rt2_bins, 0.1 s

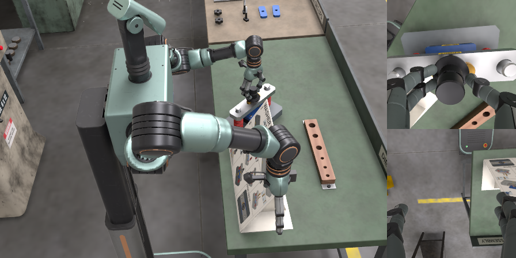R 397 -331 1360, 0 0 -100, 0 100 0, 126, tips 0 -75 146, 12 74 147, -12 74 147. L 445 458 1088, 0 -1 -100, 81 59 -1, 40, tips 0 29 145, 12 -29 147, -12 -27 146. Base. Camera 228 -1040 2358, -3 71 -70, 100 -3 -7

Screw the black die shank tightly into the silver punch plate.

0 128 128 128 128 128 128 0 128 128 128 128 128 128 128 128 128 128 128 128 128 128 128 169 128 128 128 128 128 128 128 128 128 128 128 128
